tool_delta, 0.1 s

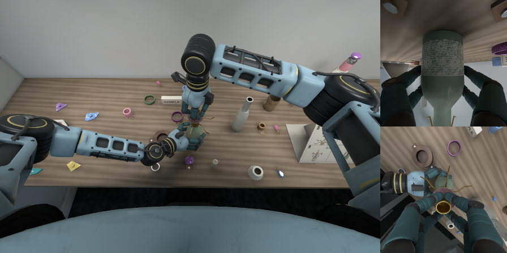R 19 455 313, 0 100 0, 63 0 78, 1, tips 19 -8 130, 19 9 131, -19 9 131, -19 -6 130. L 20 608 318, 66 44 60, -67 -1 74, 66, tips 19 39 131, 19 -43 131, -19 -37 131, -19 34 131. Base. Head 0 60. Camera 683, 0 87 49, 100 0 0

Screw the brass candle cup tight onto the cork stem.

R500500500500500565499t499500500i500499500m500500500r500499500 L503500500500500499485t500465492i500553480m501550478r500454479 B500500500 E500500
